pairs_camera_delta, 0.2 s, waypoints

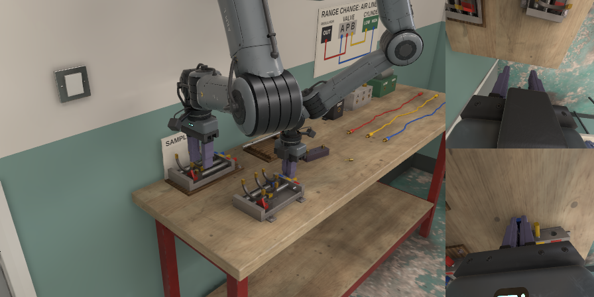R 220 89 1324, 3 90 44, 68 31 -67, 9. L -57 29 1048, 3 89 45, 68 31 -66, 42. Base. Camera 692, -3 -90 -44

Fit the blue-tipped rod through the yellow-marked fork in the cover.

R: position x=-3 y=+2 z=-3 rotation rx=-0.4 ry=-0.1 rz=+0.3 grip=-9 | L: position x=+0 y=+0 z=+0 | base forward=+0 left=+0 turn_left=+0.0
